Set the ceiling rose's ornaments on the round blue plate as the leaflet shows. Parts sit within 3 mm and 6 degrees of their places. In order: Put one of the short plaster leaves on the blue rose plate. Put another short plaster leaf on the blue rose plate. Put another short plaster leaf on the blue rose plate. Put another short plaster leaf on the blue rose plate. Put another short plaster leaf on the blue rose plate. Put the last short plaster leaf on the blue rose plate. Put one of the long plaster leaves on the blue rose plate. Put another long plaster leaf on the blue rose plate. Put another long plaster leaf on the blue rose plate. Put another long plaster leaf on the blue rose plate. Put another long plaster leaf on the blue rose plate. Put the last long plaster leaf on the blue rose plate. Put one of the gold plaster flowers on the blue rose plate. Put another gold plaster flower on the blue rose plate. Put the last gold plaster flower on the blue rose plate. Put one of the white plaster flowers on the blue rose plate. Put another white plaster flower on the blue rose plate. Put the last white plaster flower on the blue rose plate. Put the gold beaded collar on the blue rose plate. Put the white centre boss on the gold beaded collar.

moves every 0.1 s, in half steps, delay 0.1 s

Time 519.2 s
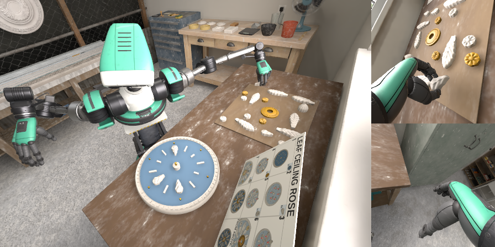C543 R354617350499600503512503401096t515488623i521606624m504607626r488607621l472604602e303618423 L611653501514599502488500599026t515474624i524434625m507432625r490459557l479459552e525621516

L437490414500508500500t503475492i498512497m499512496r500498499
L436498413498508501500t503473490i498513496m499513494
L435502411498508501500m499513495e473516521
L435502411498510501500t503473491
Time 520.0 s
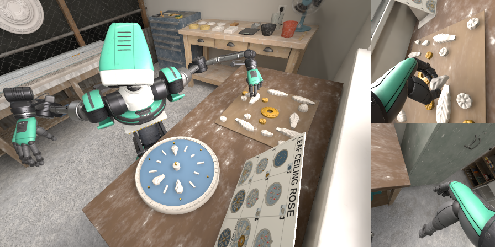C543 R354617350499600503512503401096t515488623i521606624m504607626r488607621l472604602e303618423 L583649462515599501501499600026t515473624i523434625m505432625r490457556l478458551e512624527

L436502413498508501500e508502494
L435502411498508501500e513502491
L435500411498510501500t502477493i499512497m500512496e518498488
L436500413498510501500t502475491m500513495e523494484
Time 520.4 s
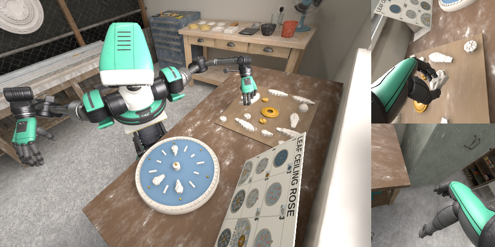C543 R354617350499600503512503401096t515488623i521606624m504607626r488607621l472604602e303618423 L571649445515599500506499600026t515473624i523434625m505432625r490457556l478458551e514624526

L436500413498508501500t502476493m500512496e529494478
L436500413498508501500t502475491m500513495
L436502413498508501500t502477493i498511497m500512496
L438500412498508501500t502479494i498510497m500511496
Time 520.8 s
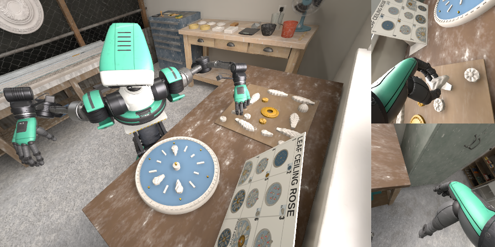C543 R354617350499600503512503401096t515488623i521606624m504607626r488607621l472604602e303618423 L557650426514599499513499599026t515473624i524434625m506432625r490457556l478458551e520623521

L436500413500508500500t502477493i498511497m500512496
L436500413499508498500t502474491i498513496m500513495
L436500413497508499500t502476492i499512496m500512495
L436498413498508501500t502480494i499510497m500510496
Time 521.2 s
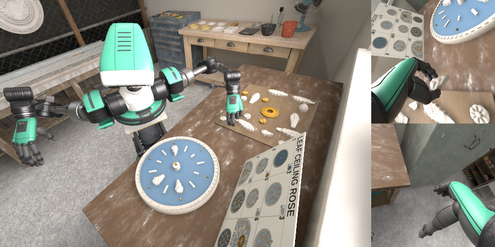C543 R354617350499600503512503401096t515488623i521606624m504607626r488607621l472604602e303618423 L544650407515599498519499598026t515474624i524434625m506432625r490457556l478458551e530620511

L434500412498508501500t503477493i498511497m500512496
L435500411497508499500t503479493i498509497m499511496
L436500413498508501500t503477493i498511497m499512496
L436498413500508500500t503474491i498512496m499513495e532494401
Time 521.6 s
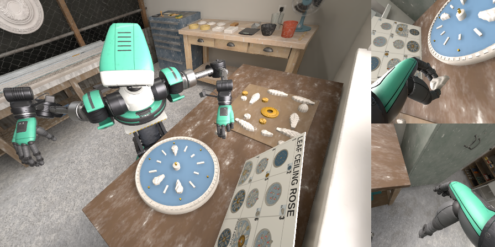C543 R354617350499600503512503401096t515488623i521606624m504607626r488607621l472604602e303618423 L530650388514599497525499597026t515474624i524434625m506432625r490457556l478458551e541619493

L436500413499508498500t503473491i498513496m500514495
L437498414497508499500
L436500415498508501500
L437500414497508499500
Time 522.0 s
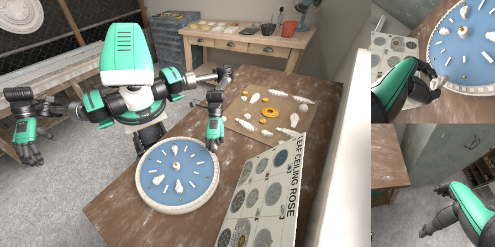C543 R354617350499600502512503401096t515488623i521606624m504607626r488607621l472604602e303618423 L516650369514599496531499595026t515473624i523434625m506432625r490457556l478458551e546618470

L439504416499508498500e490494399
L445510426500508500500e485494414
L458516441497506499500
L474522462
